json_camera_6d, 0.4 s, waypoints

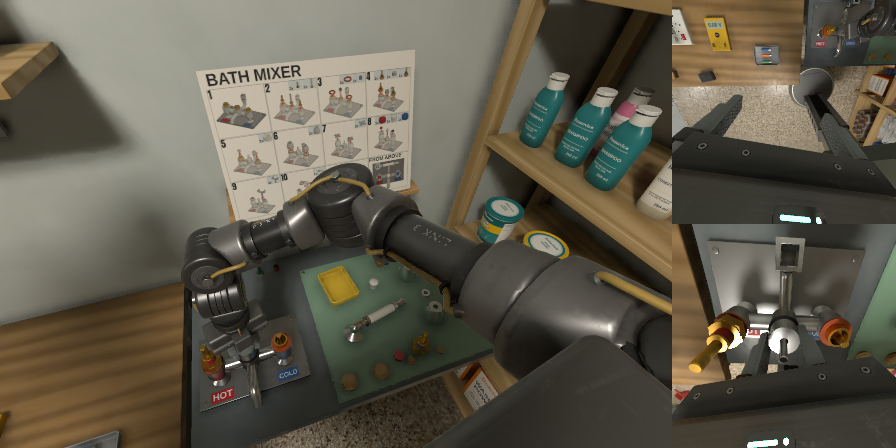R -196 270 682, 0 73 69, 83 -39 41, 38. L -401 101 239, 0 73 69, 100 -5 5, 110. Base. Head -27 43. Camera 768, 0 -73 -69
{"right": {"position": [-0.196, 0.270, 0.682], "rotation": [-0.563, -0.567, 0.601, 0.826, -0.389, 0.408], "gripper": 0.038}, "left": {"position": [-0.401, 0.101, 0.239], "rotation": [-0.074, -0.685, 0.724, 0.997, -0.053, 0.052], "gripper": 0.110}, "base": [0.000, 0.000, 0.000], "head": [-0.476, 0.758]}

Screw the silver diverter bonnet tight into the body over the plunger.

{"right": {"position": [-0.197, 0.271, 0.681], "rotation": [0.295, -0.656, 0.695, 0.956, 0.201, -0.215], "gripper": 0.028}, "left": {"position": [-0.401, 0.101, 0.238], "rotation": [-0.074, -0.686, 0.724, 0.997, -0.052, 0.052], "gripper": 0.110}, "base": [0.000, 0.000, 0.000], "head": [-0.474, 0.758]}
